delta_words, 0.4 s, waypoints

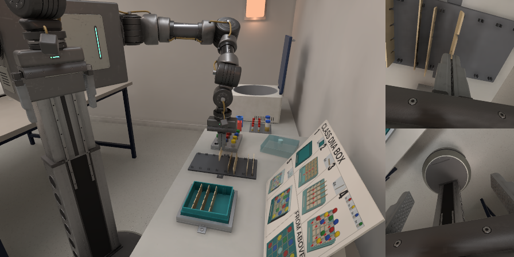R -277 149 471, 0 100 0, -70 0 -71, 110. L 105 439 832, 0 100 0, -96 0 27, 1. Base. Camera 1391, -1 39 92, 100 3 0

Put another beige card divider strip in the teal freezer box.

R near 1 L left 17 near 144 cw 1 close 1
